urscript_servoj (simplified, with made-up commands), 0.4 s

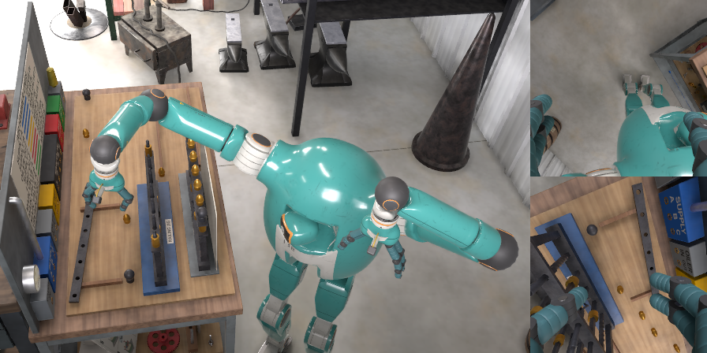R joints 126 102 -95 93 -77 109 -94, 383 -501 1167, -3 -14 -99, 33 -94 12, 62, tips 0 -40 145, 12 39 147, -12 39 146. L joints 132 80 -65 112 -42 113 -15, 276 208 1275, 0 0 -100, 0 -100 0, 126, tips 0 75 145, 12 -74 147, -12 -74 147. Torso joints 473. Base. Camera 1161 297 2446, -62 -27 -73, -45 89 6
right: servoj([2.1934, 1.7752, -1.6609, 1.6260, -1.3405, 1.9066, -1.6382])
right: rq_move(130)
right: set_thumb([0.000, -0.040, 0.145])
right: set_index([0.012, 0.039, 0.147])
right: set_middle([-0.012, 0.039, 0.146])
left: servoj([2.3107, 1.3978, -1.1340, 1.9612, -0.7286, 1.9756, -0.2611])
left: rq_move(0)
left: set_thumb([0.000, 0.075, 0.145])
left: set_index([0.012, -0.074, 0.147])
left: set_middle([-0.012, -0.074, 0.147])
set_torso([0.473])
set_base([0.000, 0.000, 0.0000])

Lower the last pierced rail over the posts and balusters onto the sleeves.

right: servoj([2.0566, 1.9505, -1.7047, 1.7364, -1.4052, 1.6302, -1.8221])
right: rq_move(129)
